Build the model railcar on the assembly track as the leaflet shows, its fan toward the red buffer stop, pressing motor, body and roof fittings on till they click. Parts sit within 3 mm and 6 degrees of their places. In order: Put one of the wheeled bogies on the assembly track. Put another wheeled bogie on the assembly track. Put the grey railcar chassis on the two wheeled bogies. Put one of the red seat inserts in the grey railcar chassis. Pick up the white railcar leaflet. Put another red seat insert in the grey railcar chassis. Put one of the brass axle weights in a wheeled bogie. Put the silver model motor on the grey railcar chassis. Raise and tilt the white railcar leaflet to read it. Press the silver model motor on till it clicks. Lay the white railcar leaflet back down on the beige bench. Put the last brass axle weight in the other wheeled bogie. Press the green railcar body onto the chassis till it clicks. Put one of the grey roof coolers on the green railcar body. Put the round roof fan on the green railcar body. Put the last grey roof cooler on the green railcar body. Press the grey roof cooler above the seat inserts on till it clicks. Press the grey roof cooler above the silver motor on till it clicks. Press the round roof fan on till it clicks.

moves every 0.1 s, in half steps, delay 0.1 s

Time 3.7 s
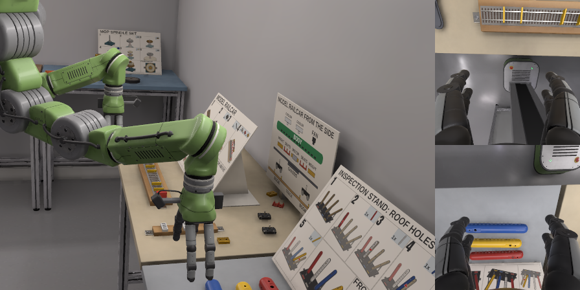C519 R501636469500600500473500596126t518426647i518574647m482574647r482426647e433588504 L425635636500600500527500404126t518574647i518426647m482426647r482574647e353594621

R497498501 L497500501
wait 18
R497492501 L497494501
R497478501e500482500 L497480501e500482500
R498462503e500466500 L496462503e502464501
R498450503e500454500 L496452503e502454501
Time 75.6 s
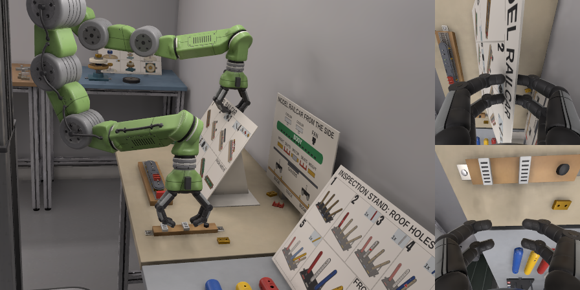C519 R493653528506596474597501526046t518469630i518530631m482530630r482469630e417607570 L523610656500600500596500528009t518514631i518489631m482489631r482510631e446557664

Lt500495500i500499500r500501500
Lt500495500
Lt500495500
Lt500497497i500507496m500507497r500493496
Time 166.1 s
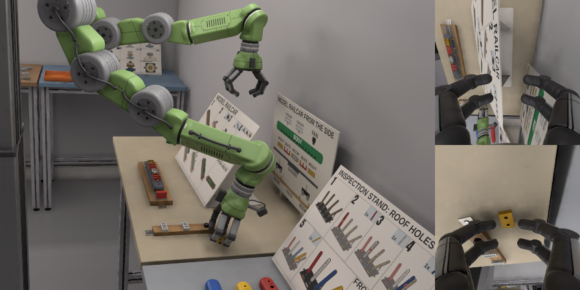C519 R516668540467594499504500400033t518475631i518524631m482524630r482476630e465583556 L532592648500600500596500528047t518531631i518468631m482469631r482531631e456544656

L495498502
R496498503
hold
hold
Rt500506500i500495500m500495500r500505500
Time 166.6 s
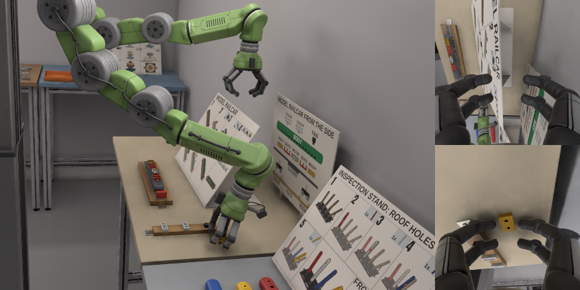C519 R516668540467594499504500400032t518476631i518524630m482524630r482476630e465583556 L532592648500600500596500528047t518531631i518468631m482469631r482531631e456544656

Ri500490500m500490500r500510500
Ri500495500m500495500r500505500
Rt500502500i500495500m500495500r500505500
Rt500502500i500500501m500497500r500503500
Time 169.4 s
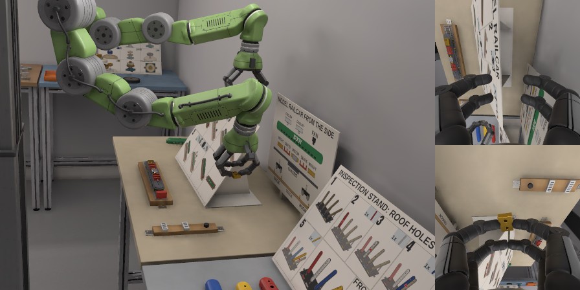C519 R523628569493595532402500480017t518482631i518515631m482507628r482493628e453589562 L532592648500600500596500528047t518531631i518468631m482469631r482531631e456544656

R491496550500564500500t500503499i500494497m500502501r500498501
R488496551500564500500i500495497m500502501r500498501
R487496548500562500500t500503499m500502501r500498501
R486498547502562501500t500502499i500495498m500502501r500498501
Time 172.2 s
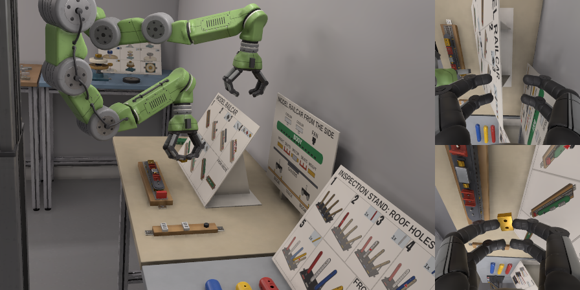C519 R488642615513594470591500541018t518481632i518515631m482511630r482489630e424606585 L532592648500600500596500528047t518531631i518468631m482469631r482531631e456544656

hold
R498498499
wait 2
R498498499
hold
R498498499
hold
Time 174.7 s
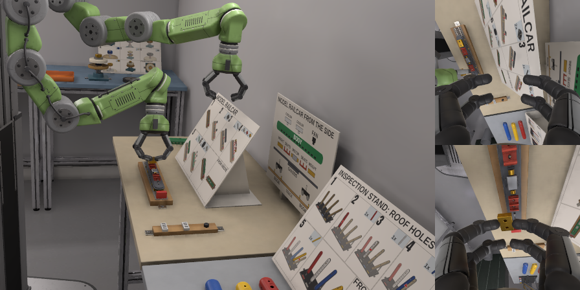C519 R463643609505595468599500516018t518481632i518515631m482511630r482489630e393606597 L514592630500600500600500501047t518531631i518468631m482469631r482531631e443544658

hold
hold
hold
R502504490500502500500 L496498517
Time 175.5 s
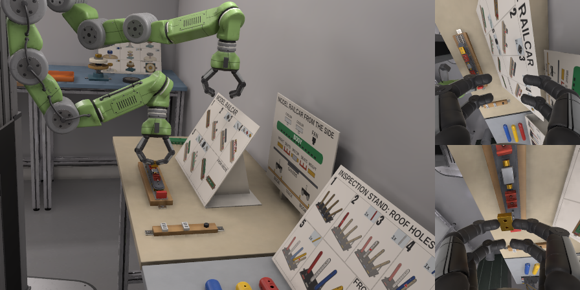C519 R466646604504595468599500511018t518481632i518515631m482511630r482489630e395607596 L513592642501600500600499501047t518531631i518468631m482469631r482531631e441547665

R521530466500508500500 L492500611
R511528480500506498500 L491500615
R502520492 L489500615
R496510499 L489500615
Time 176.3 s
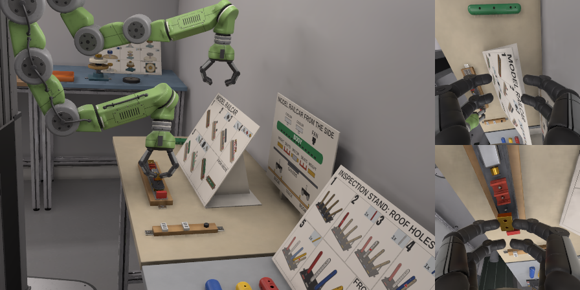C519 R469653599503595468600500507018t518481632i518515631m482511630r482489630e396608594 L510593690500600500599500510047t518531631i518468631m482469631r482531631e435550687

L484518607500446500500
L483528607502440500500
L479536604502438500500
L475550597502438500500
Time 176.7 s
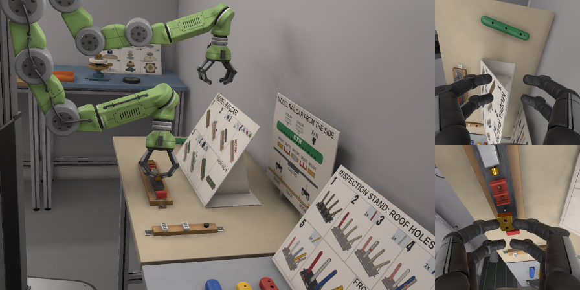C519 R469653599503595468600500507018t518481632i518515631m482511630r482489630e396608594 L507599712500600499587501550047t518531631i518468631m482469631r482531631e434556698

L471562586502438500500
L469578569502438500500e481554528
L467590552502440499500
L466596537502440499500
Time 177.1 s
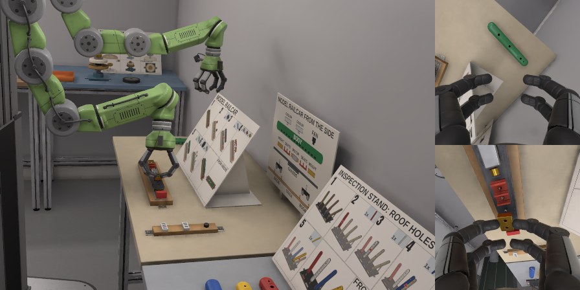C519 R469653599503595468600500507018t518481632i518515631m482511630r482489630e396608595 L502615728500600500557500582047t518531631i518468631m482469631r482531631e430568704

L466602529500438498500
L470604522500438500500
L473606518500440500500
L480600514502446499500
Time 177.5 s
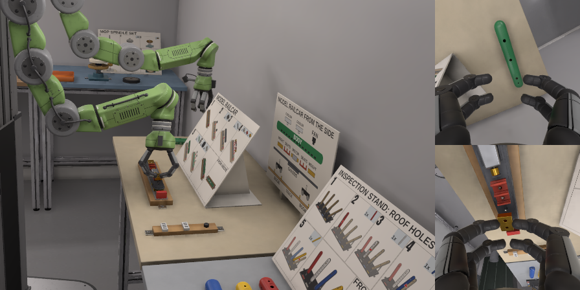C519 R469653599503595468600500507018t518481632i518515631m482511630r482489630e396608595 L496637733499600499515501599047t518531631i518468631m482469631r482531631e424581706

L483594510502454499500
L488586505500470498500
L493578502500484498500
L496562501
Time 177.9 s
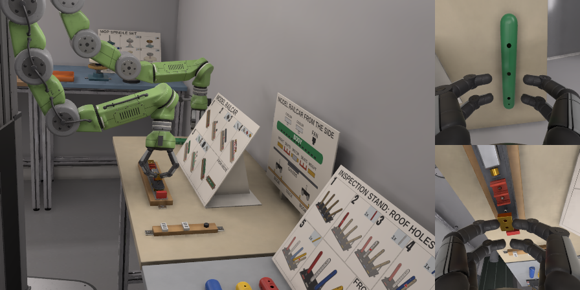C519 R469653599503595468600500507018t518481632i518515631m482511630r482489630e396608595 L493657735499600499491500600047t518531631i518468631m482469631r482531631e422588706

L498540500500498498500
L499520498
hold
hold
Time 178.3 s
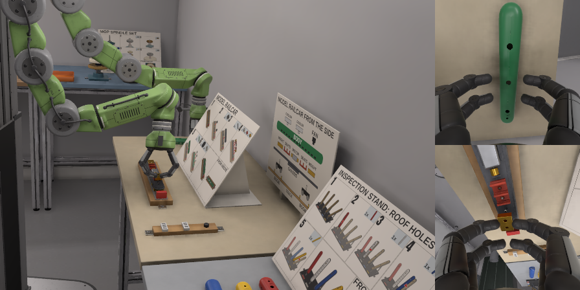C519 R469653599503595468600500507018t518481632i518515631m482511630r482489630e396608595 L493663736500600499490500600047t518531631i518468631m482469631r482531631e423589706

L497496497
hold
hold
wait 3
L499496496
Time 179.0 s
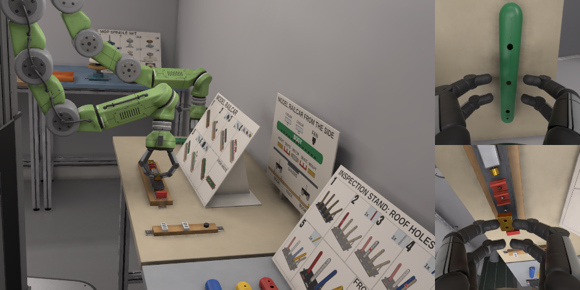C519 R469653599503595468600500507018t518481632i518515631m482511630r482489630e396608595 L493663735500600500490500600047t518531631i518468631m482469631r482531631e422589706

hold
hold
hold
R500504502497496503500 L496506501502500500500
R501508502497492505500 L493514502
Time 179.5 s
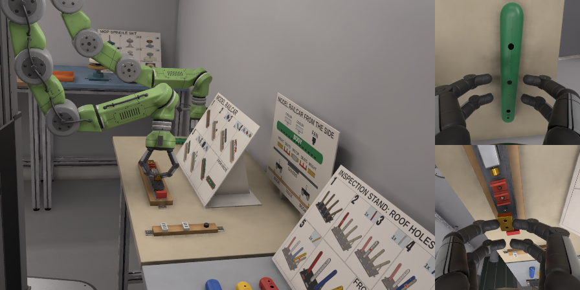C519 R469653599502595468600500507018t518481632i518515631m482511630r482489630e396608595 L493662735500600500490500600047t518531631i518468631m482469631r482531631e422589706

R501510502497492505500 L496522501
R500510500499494504500 L498524500
R498510500 L496522499
R498510500 L496514499
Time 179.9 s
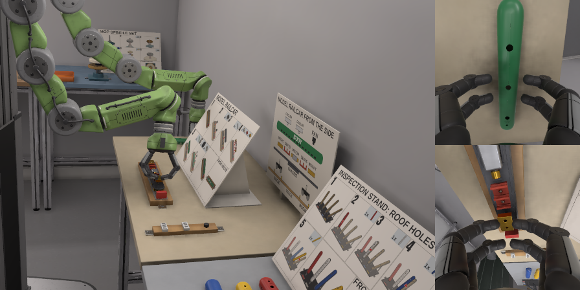C519 R470655600501594466599504512018t518481632i518515631m482511630r482489630e397608595 L493668736499600500490500600047t518531631i518468631m482469631r482531631e423590706

R496512499
R497510497
R499506498
R499502498
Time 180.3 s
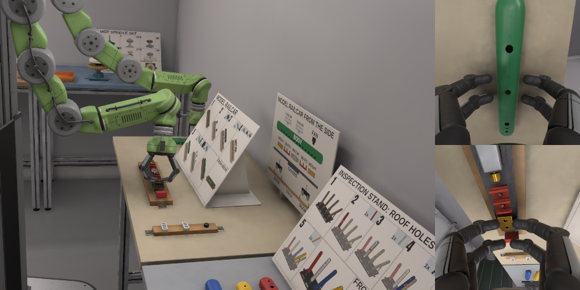C519 R470658600501594466599504512018t518481631i518515631m482511630r482489630e397608595 L493669736500600500490500600047t518531631i518468631m482469631r482531631e423590706

hold
hold
L499498498
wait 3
Rt500501499i500498499 Lt500496500i500505500m500505500r500495500
Rt500499500i500499500 Lt500491500
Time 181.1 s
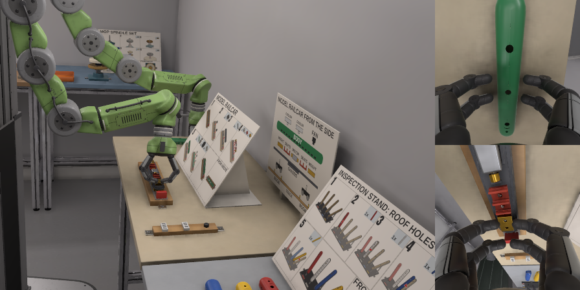C519 R470658600501594466599504512018t518481631i518515631m482511630r482489630e397608595 L493669736500600500490500600045t518530631i518469631m482470631r482530631e423590706

Ri500501500m500501500r500499500 Lt500494500i500505500m500505500r500495500
Rt500499500i500502500m500502500r500498500 Lt500497500i500505500m500505500r500495500
Rt500498500i500503500m500503500r500497500 Lt500504500i500505500m500505500r500495500
Rt500497500i500503500m500504500r500496500 Lt500501499i500504499m500504499r500497499
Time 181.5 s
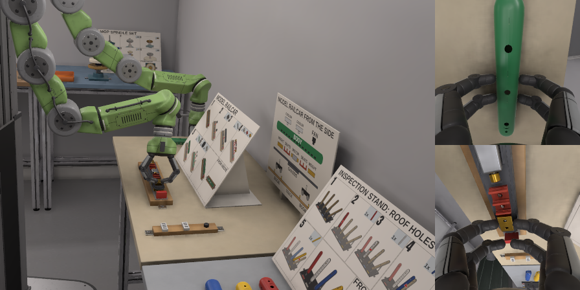C519 R470658600501594466599504512021t518479632i518516631m482513630r482488630e397608595 L493669736500600500490500600034t518525631i518476631m482476631r482524631e423590706

Rt500494499i500509500m500511500r500489500 Lt500491495i500516492m500516492r500484492
Rt500497500i500510500r500490501 Lt500481490i500526483m500527483r500473483
Rt500499500i500507500m500507501 Lt500481489i500528480m500529480r500469479
Rt500501500i500501500 Lt500482490i500527482m500527482r500472481
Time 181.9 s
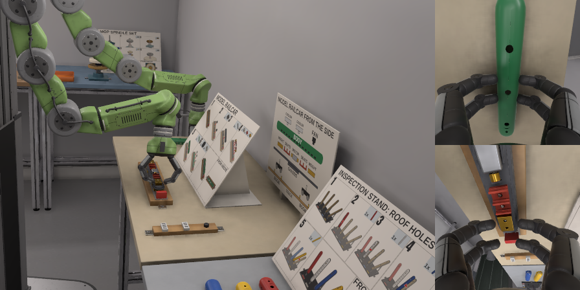C519 R470658600501594466599504512035t518475631i518526631m482523630r482478630e397608595 L493669736500600500490500600030t518524629i518478630m482478630r482523630e423590706

Lt500484492i500525485m500525485r500474484
Lt500486493i500522487m500523487r500476486
R499492498i500499500 L499490498t500488494i500520489m500520489r500479488
R499478494 L499474498t500490495i500518491m500518491r500481490
R502470476500498498500 L496452499i500516492m500516492r500483491
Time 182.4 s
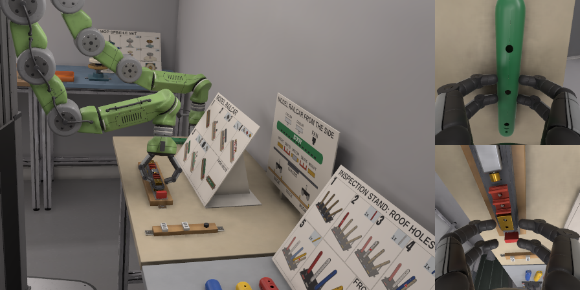C519 R470656600501594466599504512033t518476631i518524631m482523631r482477631e397608595 L493667736499600500490500600030t518523630i518478630m482478630r482523630e423590706

R506474450502496499500 L490430498t500492496i500515493r500484492
R510484426502494500500 L481414493i500514493m500514493r500485492
R516492409504494501500 L470402489t500493496i500513493
R518500399504494499500 L456400485r500486493
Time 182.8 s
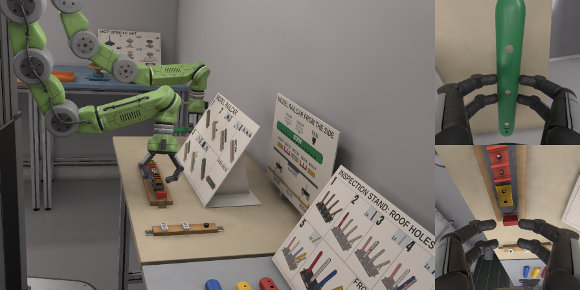C519 R472653586502595468599503516032t518476631i518524631m482523631r482477631e396608591 L490651735501600501490499600030t518523630i518478630m482478630r482523630e418590704

R518506399504492499500 L444408484i500512494m500513494
R518508399502492499500 L432416482500502502500
R516508399502492499500 L423424477500506502500
R516508399503494497500 L424432465499516504500
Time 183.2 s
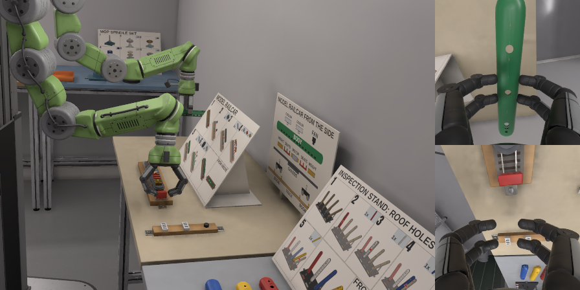C519 R476654565504596471598502521032t518476631i518524631m482523631r482477631e398608586 L476633731501600501492499600030t518524630i518478630m482478630r482523630e407590700

R517508403503494497500e508496483 L431440446499526504500e444470468
R516510409502494499500e510494486 L442450424499532504500e441460461
R515510421502494499500e512494484 L454462409499536504500e444456460
R510514441502496500500 L467472399499538504500e457468465
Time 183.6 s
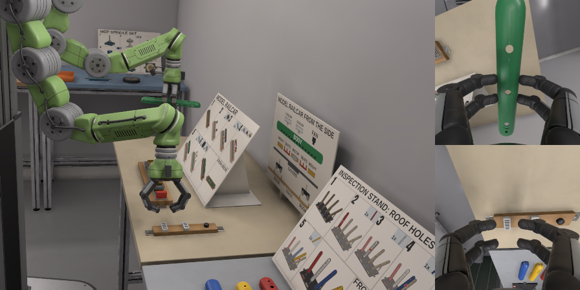C519 R480657547506596474597500525032t518476631i518524631m482523631r482477631e401607580 L464623717501600501514499599030t518524630i518478630m482478630r482523630e394583693

R506516465502496500500 L476478395498538501500
R504512484 L484484393498538501500
R499506496 L491490393500536502500
L495494394500536502500
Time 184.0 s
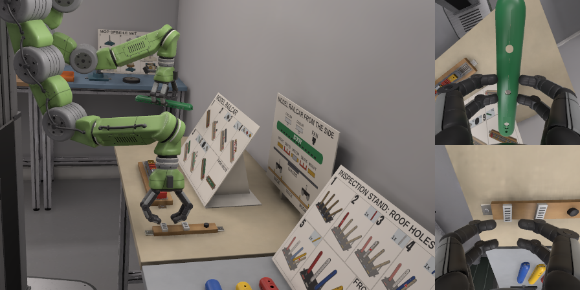C519 R481659541506597475596501527032t518476631i518524631m482523631r482477631e403606578 L461619695501600501539498592030t518524630i518478630m482478630r482523630e387581687

L497496392498538501500
L500496391498538501500
L504498390498538501500
L504498390498538500500
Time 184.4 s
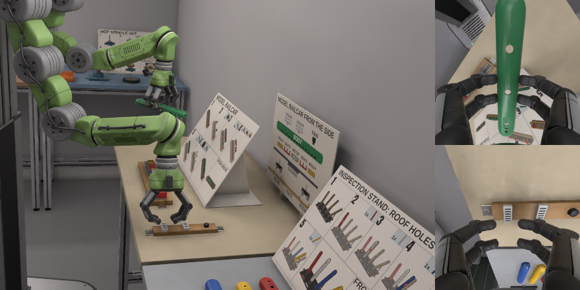C519 R481659542506597475596501527032t518476631i518524631m482523631r482477631e403606578 L461619672500600501562499578030t518524630i518478630m482478630r482523630e389580683

L504498390498536500500
L504498390498536500500
L503500392498538500500e529492466
L503508394498538500500e529496464
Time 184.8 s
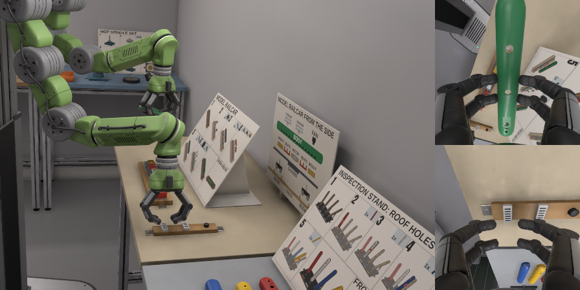C519 R481659542506597475596501527032t518476631i518524631m482523631r482477631e403606578 L462619649500600501581499559030t518524630i518478630m482478630r482523630e394579677

L502522396498536500500e530504462
L504542408498536500500
L503560427496534499500
L500578449496530499500
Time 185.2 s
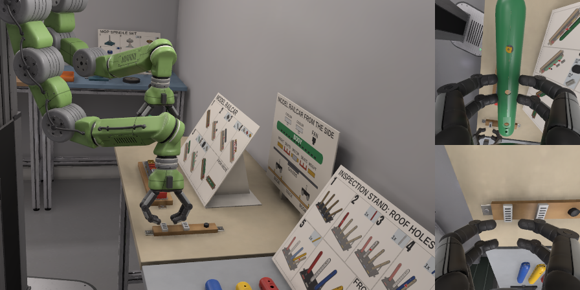C519 R481659541507597475596501527032t518476631i518524631m482523631r482477631e403607578 L463628630499600501593500537030t518524630i518478630m482478630r482523630e399582669

L498590465497522497500
L499590479499514498500
L498584489
L499568496
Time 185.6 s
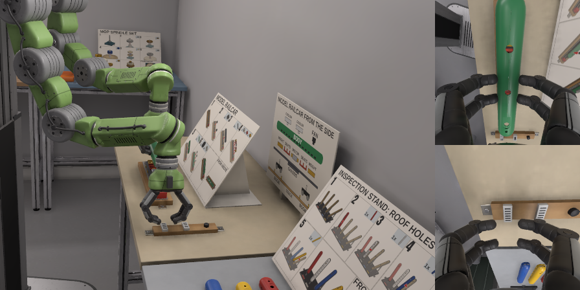C519 R481659541506597475596501527032t518476631i518524631m482523631r482477631e403607578 L463646625499600502597500526030t518524630i518478630m482478630r482523630e400589667

L498548500
L498528501
hold
hold
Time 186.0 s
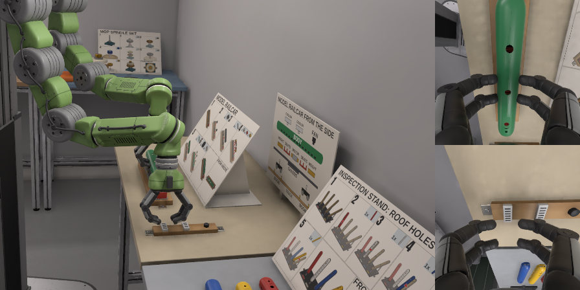C519 R481660541506597475596501527032t518476631i518524631m482523631r482477631e403607578 L463653624500600501597500526030t518524630i518478630m482478630r482523630e399592667

hold
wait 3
L500500502
R499496504 L499500504
L499500506
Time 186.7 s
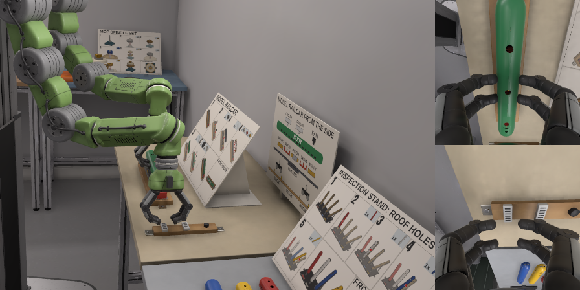C519 R481659541506597475596501527032t518476631i518524631m482523631r482477631e403607578 L463654624500600501597500526030t518524630i518478630m482478630r482523630e399592667

hold
hold
hold
L498504500
L498512500499498498500
